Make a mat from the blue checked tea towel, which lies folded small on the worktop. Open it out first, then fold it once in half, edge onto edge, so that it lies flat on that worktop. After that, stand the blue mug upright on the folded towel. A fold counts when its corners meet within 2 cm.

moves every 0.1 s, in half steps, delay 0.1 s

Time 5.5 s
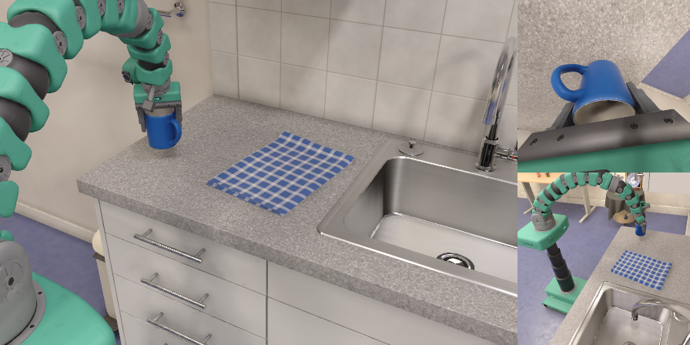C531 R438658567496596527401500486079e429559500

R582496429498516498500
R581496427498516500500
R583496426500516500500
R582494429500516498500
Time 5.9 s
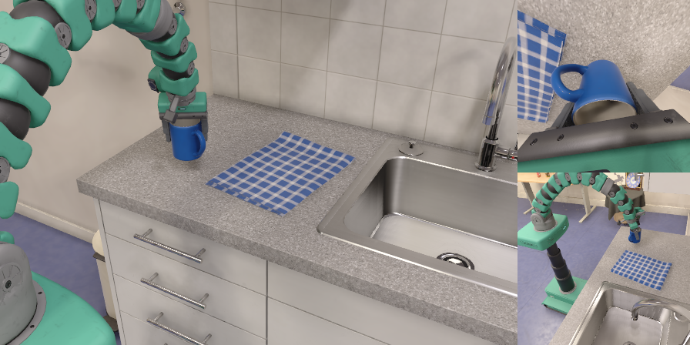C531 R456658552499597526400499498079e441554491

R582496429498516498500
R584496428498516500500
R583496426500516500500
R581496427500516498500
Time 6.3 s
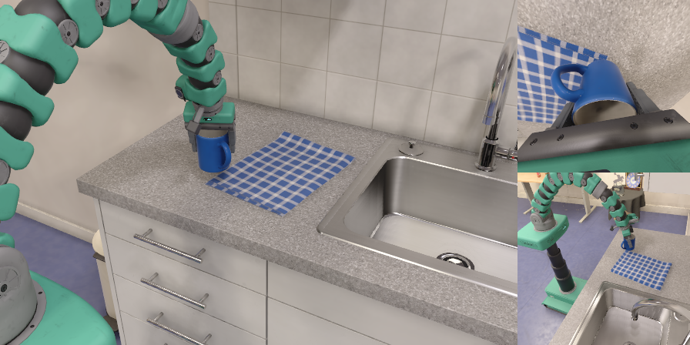C531 R474658537502597526400500510079e453551481

R582496429498516498500
R584496428498516500500
R584496428500516500500
R582496429500516498500
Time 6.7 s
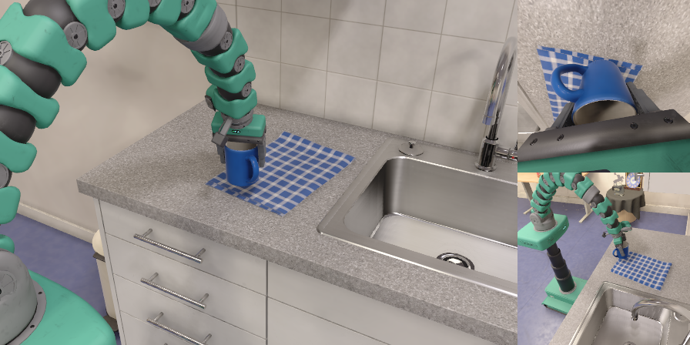C531 R492658522505597525402499521079e466550470

R584496428500516498500
R584496428500518498500
R584496428500516498500
R582496429500516498500
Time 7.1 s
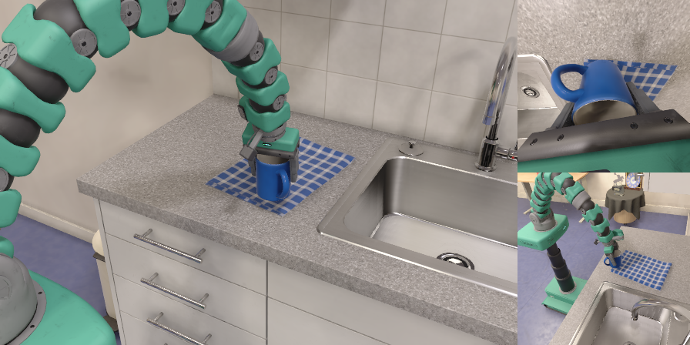C531 R509658507508597525406500533079e477550458

R584496428500516500500
R581494427498516500500
R581496427498516498500
R579496427500516498500
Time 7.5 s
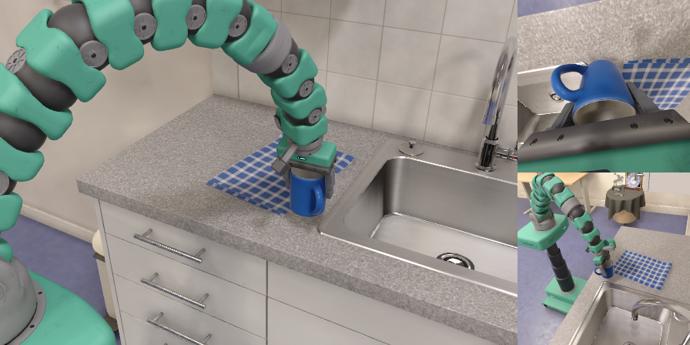C531 R528658492511597524410499544079e488552447

R582494429500516498500
R584494428500516498500
R580496429500516500500
R579498427500516500500
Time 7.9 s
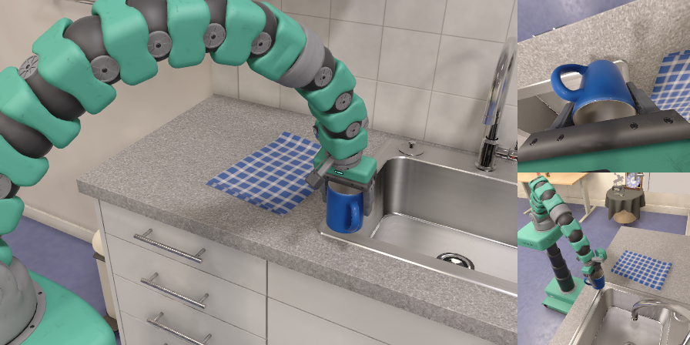C531 R545657477514597522416500554079e498554437

R582496429500516498500
R580496429498516498500
R579496427500516498500
R580498429500516498500
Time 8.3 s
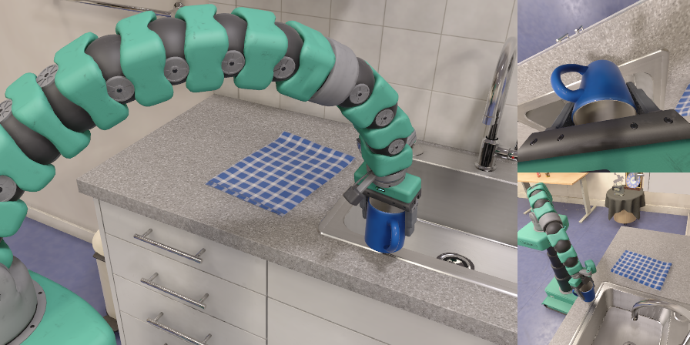C531 R563658462516597520423499564079e506560428

R580496429500516498500
R580498431500516498500
R569506437498514498500
R557516450498510498500
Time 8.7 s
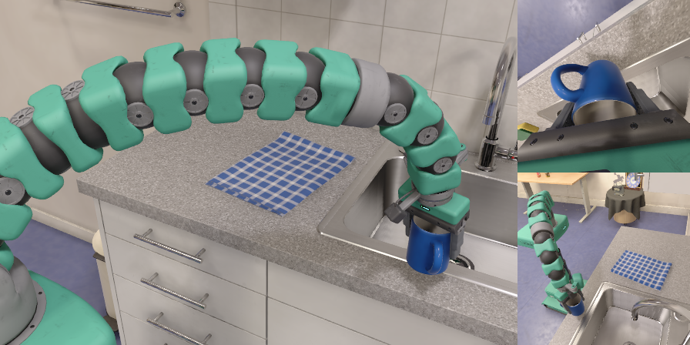C531 R581658447518597518431499572079e514569423

R538530468500506498500
R519540482
R507534493
R502522498500500500500
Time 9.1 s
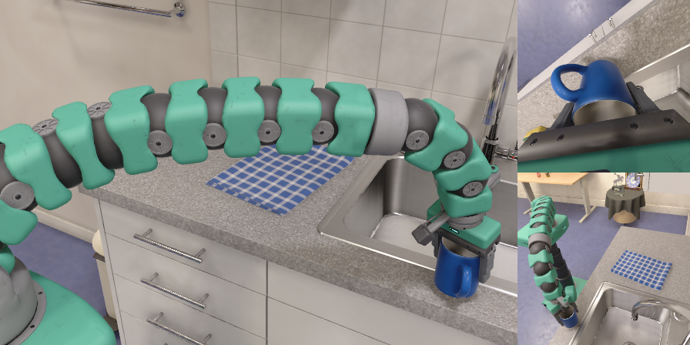C531 R590664439520597517435500576079e520580421

R500508500
hold
R498498500
hold
R498500500500500500530
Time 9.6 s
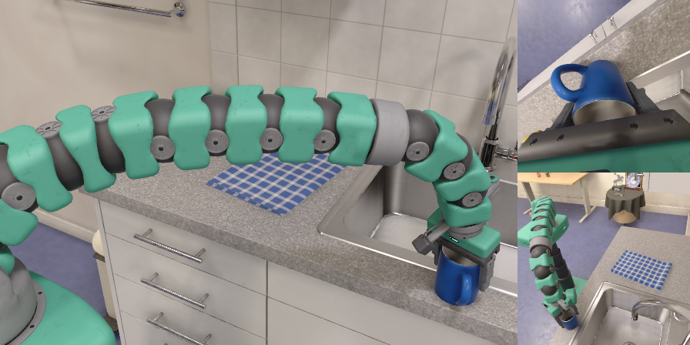C531 R590668439520597517435500576079e521583421

hold
hold
hold
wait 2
R495476495
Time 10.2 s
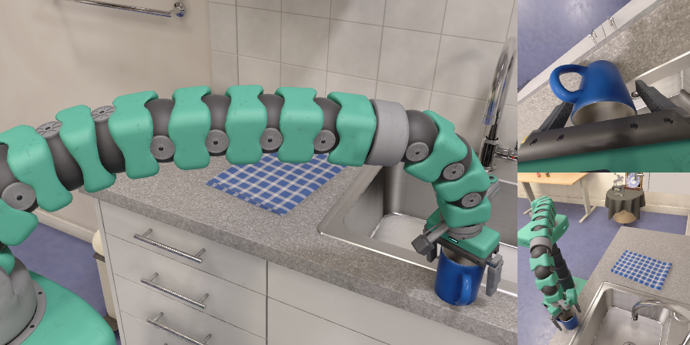C531 R590668439520597517435500576109e521583421

R490450492
R484424489
R476412493500498500500
R464424511498488500500
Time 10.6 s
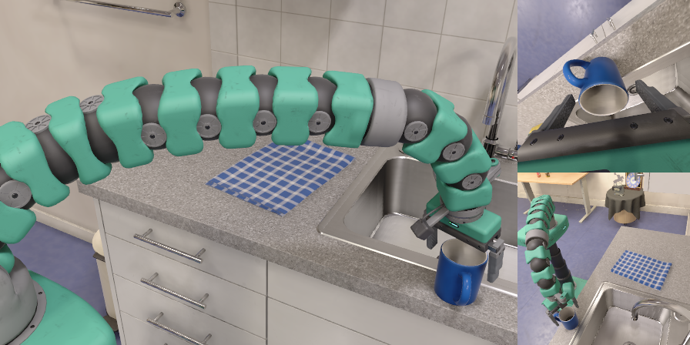C531 R588657438520596517435500576109e518575420

R454448538495478503500
R447476562493470504500
R444492576492466502500
R443496581494464501500
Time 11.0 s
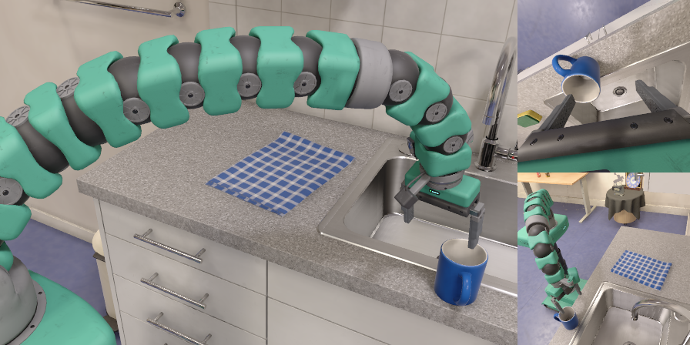C531 R578648447517597516423503563109e513562421

R441502581495464503500
R441500583495464503500
R441498581494464501500
R441498581496464501500
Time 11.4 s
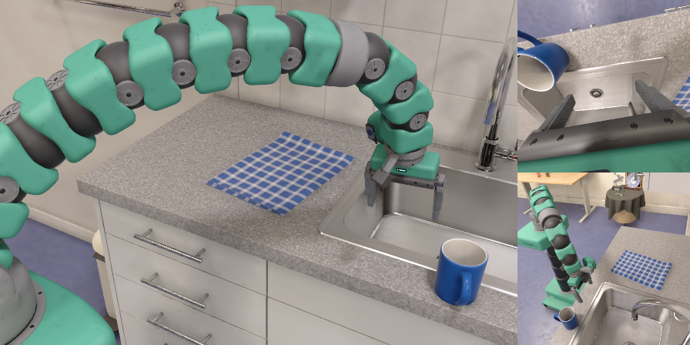C531 R565648464512598516409505540109e507557432

R441498581496464503500
R443498581496464503500
R443500581496464503500
R443498581496464503500
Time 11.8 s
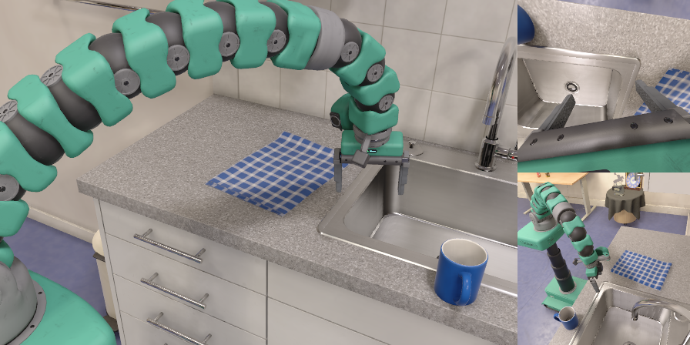C531 R552649482507599515401505514109e501556444

R443498581498464500500
R443498581498464500500
R441498581498464502500
R441500583500464502500
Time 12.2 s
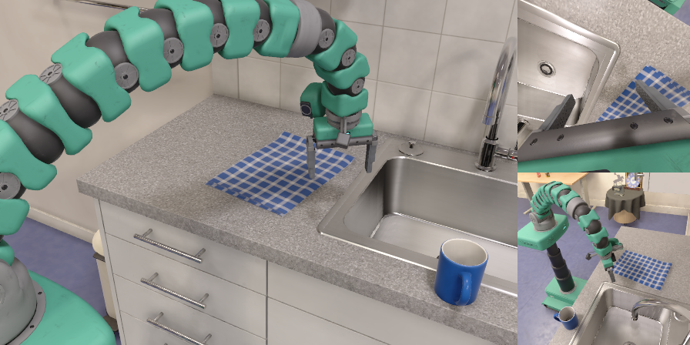C531 R540649499503599514401504487109e495556456

R440502579501464504500
R442500579500464502500
R445500582500464502500
R444506576498464502500
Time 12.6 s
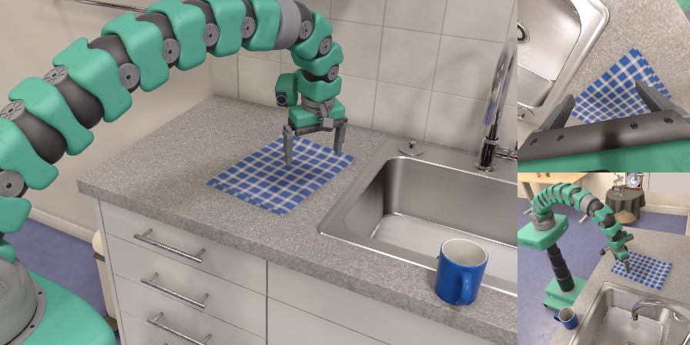C531 R527649517497599513408503460109e489559468

R445514572498464502500
R452532567502464502500
R458550555503464504500
R465556548502466502500
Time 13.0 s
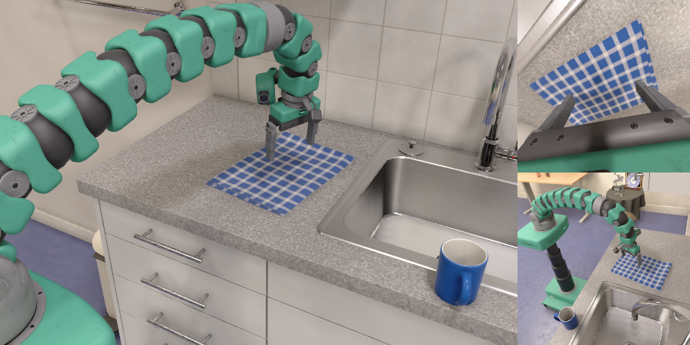C531 R516655532492599511422501437109e484567480

R469562539502470502500
R481548528502478502500
R487530519502486502500
R491516508502492500500
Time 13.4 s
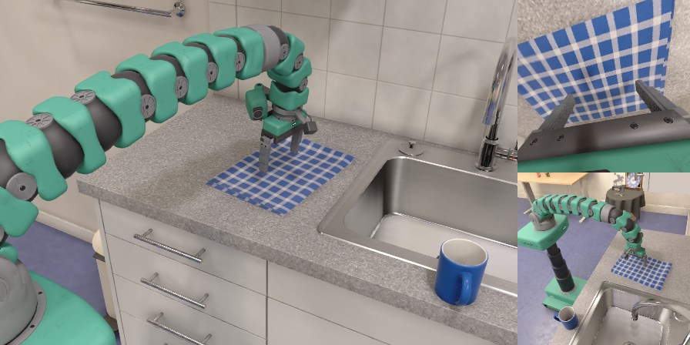C531 R510667540488599510437500423109e483581487

hold
hold
hold
R500514498
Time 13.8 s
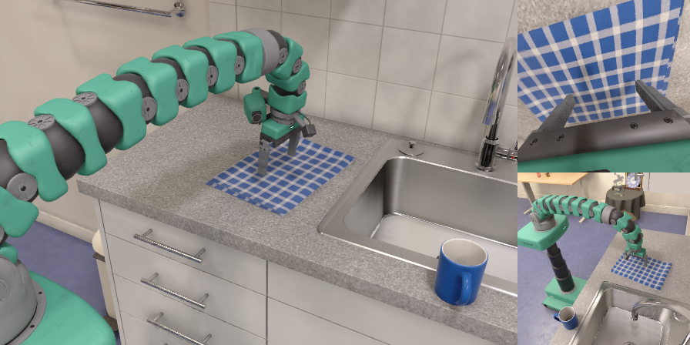C531 R510668540489599510438501421109e483583488

R500532498
R500534498
R500524498
R500512498
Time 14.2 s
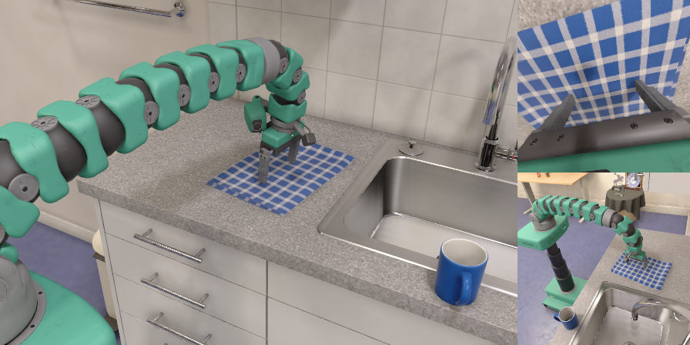C531 R510674540489599510438501421109e483586488

hold
hold
hold
R498500498
R498502498
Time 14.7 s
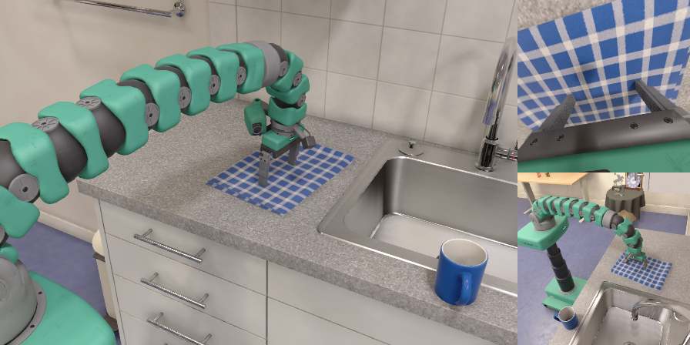C531 R510675540489599510438501421109e483588488

hold
hold
R500500498
R500502498
R500502498
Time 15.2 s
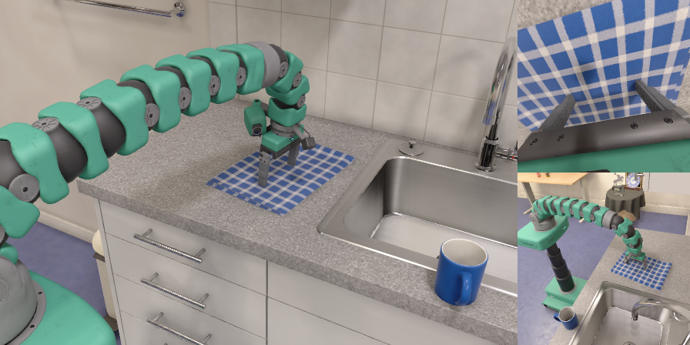C531 R510676540489599510438501421109e483588488

hold
hold
R489502506502506500500
R480502514502512500500
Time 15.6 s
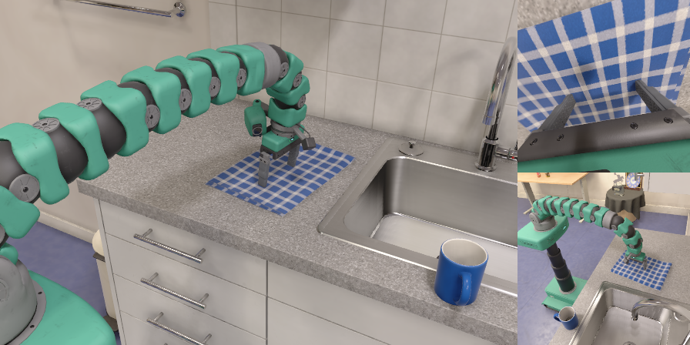C531 R510676540488599510438500421109e484589488

R472502522502520500500
R469502527502526500500
R465502531502532500500
R466502533502536498500
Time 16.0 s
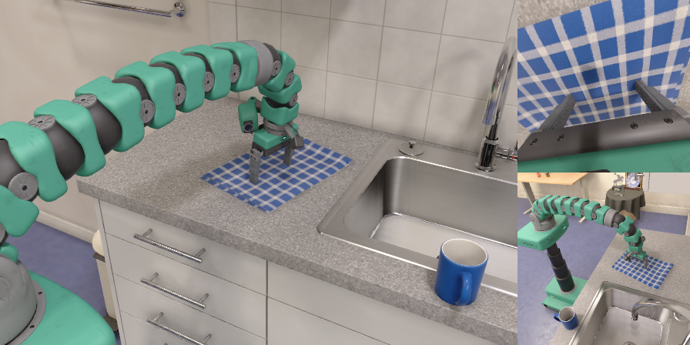C531 R505676544489599511428500431109e480587491

R464502534502536498500
R462502534504534499500
R464502534504534499500
R464502534502536498500
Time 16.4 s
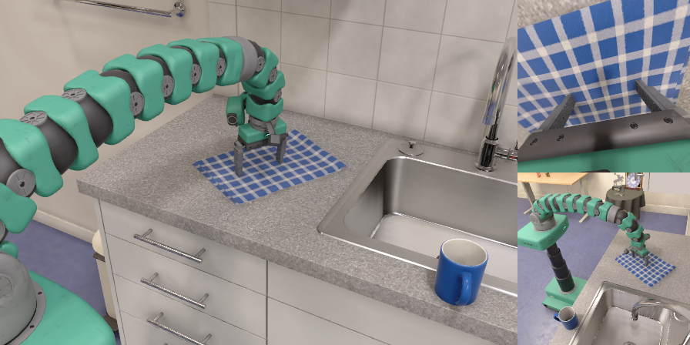C531 R498676550492599513413500451109e473586495

R464502534502536498500
R463502532502536498500
R465502529502536498500
R465502529502536498500
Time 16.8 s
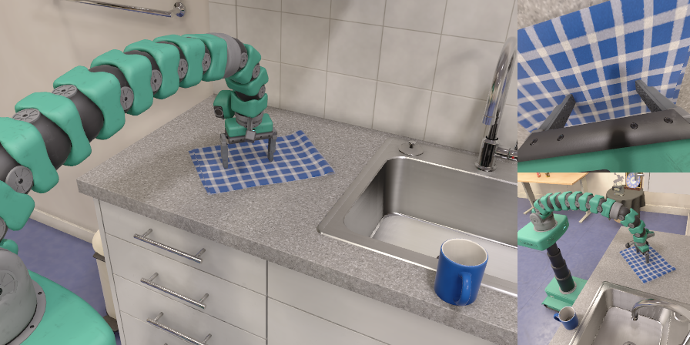C531 R491676556496599514403500475109e465585499

R467502529504536499500
R467502529504534497500
R467500527502534498500
R467502529502536498500
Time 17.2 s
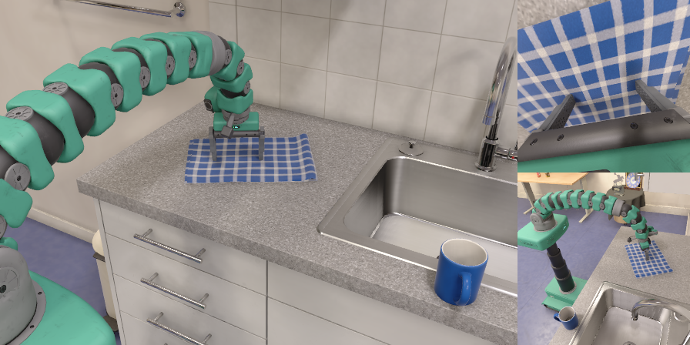C531 R484676562500599515400500501109e458585503

R469502529502536498500
R467502527502536498500
R469502527500536498500
R467500527500534498500
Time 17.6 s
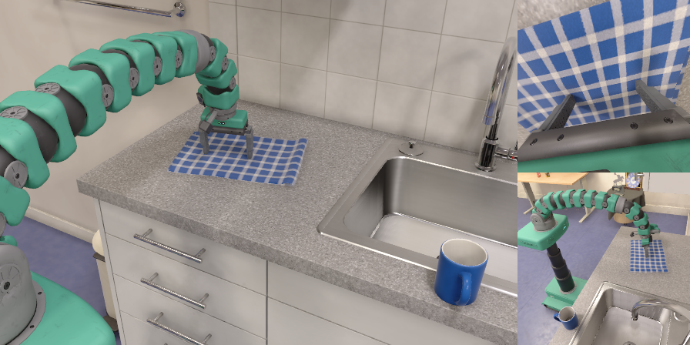C531 R477676567504599515404500527109e451587507

R469500527502532498500
R472502522502528498500
R479502516500522498500
R486502513500516498500
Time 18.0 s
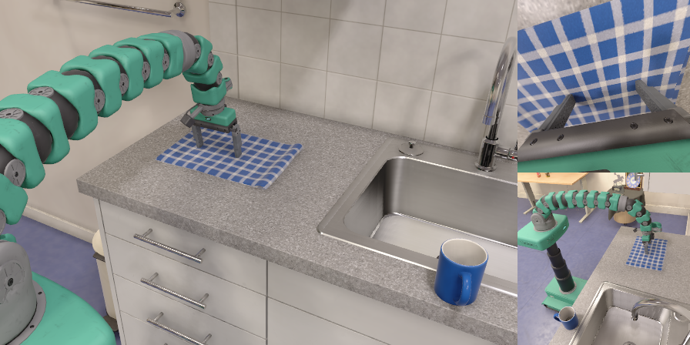C531 R471676572508599513413501549109e444590511

R493500507
hold
hold
R498482500
